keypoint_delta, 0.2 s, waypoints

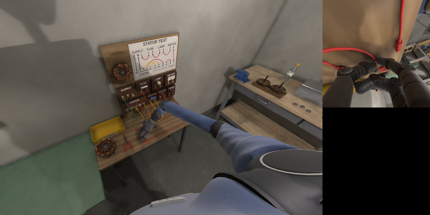R -192 904 533, -61 70 -36, 22 -28 -93, 0, tips 0 -10 173, 15 10 174, -15 -25 120. Base. Head -20 45. Camera 931, 0 72 70, 100 0 0

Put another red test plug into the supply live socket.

R499497500t500519489i500481490m500500500 B500500500
